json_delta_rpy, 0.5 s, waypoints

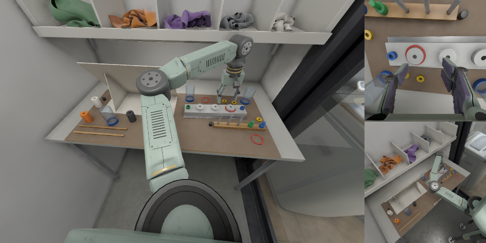R 767 -187 903, 0 -8 -100, -4 100 -8, 70. Base. Head 5 49. Camera 234 6 1305, 66 5 -75, 8 -100 0

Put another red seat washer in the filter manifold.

{"arm": {"position": {"x": 23.6, "y": 38.0, "z": 1.0}, "rotation": {"roll": -5.2, "pitch": -0.1, "yaw": 33.5}}, "base": {"forward": 0.2, "left": 0.2, "turn_left": 0.0}}
